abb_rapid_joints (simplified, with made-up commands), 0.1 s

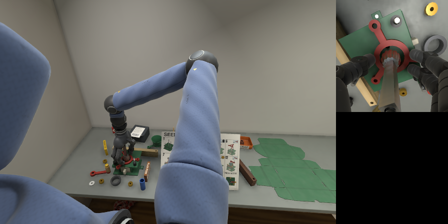R joints 110 5 -115 109 -63 11 33, 619 134 98, 0 0 -100, -94 35 0, 60, tips 0 -42 176, 15 41 178, -15 41 177. Torso joints 683. Base. Camera 10 -239 798, 84 16 -51, 19 -98 -1
MoveAbsJ [109.7,5.2,-114.7,109.3,-62.6,11.2,33.2], v10, fine, tool0;
g_MoveTo 60.1;
Set_thumb [0.0,-41.7,176.3];
Set_index [15.2,40.7,177.7];
Set_middle [-15.2,41.0,177.4];
Set_torso [682.8];
Set_base [0.0,0.0,0.0];

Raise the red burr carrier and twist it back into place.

MoveAbsJ [109.3,5.1,-114.9,109.3,-62.5,10.7,33.2], v40, fine, tool0;
g_MoveTo 59.9;
Set_thumb [0.0,-42.4,176.3];
Set_index [15.2,40.6,177.7];
Set_middle [-15.2,40.7,177.4];
